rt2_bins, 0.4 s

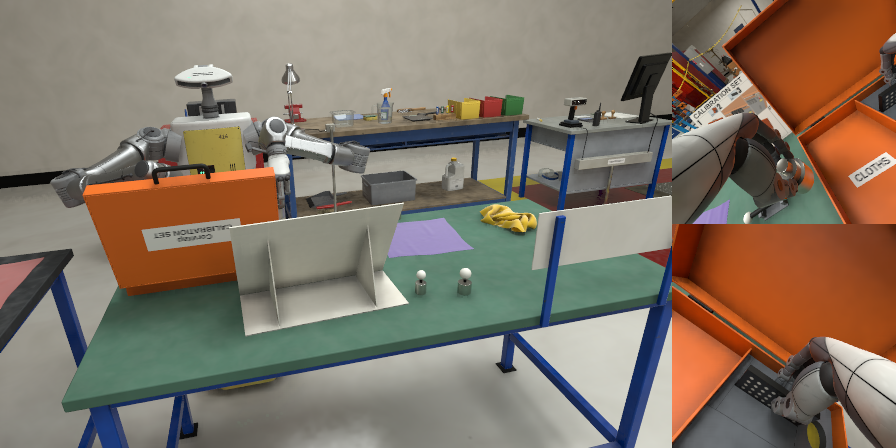R 659 -104 80, 0 0 -100, 100 0 0, 13, tips 16 35 135, 25 64 136, 6 64 136, -11 43 71. L 582 199 180, 0 0 -100, -100 0 0, 23, tips 15 -28 134, 26 -69 136, 6 -67 135, -11 -46 60. Base. Camera 1903 123 630, -91 18 -38, 21 98 -5

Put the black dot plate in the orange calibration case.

0 124 117 167 128 128 128 167 127 122 127 128 135 127 128 136 127 128 128 128 138 70 125 127 126 112 234 128 128 128 128 128 128 128 128 128 128 128 128 128 128 128
